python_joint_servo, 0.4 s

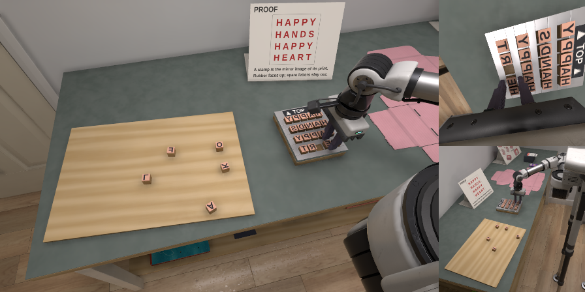R joints 92 99 -101 130 -91 76 -53, 559 -177 56, -1 0 -100, 100 0 -1, 26. Torso joints 662. Base. Camera 244 208 612, 55 -13 -83, -24 -97 0
arm.servo_j([1.609, 1.720, -1.770, 2.269, -1.581, 1.331, -0.921])
arm.gripper.move(0.026)
torso.move(0.662)
base.move(0.000, 0.000, 0.000)

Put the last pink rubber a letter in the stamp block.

arm.servo_j([1.445, 1.741, -1.698, 2.337, -1.533, 1.368, -0.742])
arm.gripper.move(0.031)
torso.move(0.660)
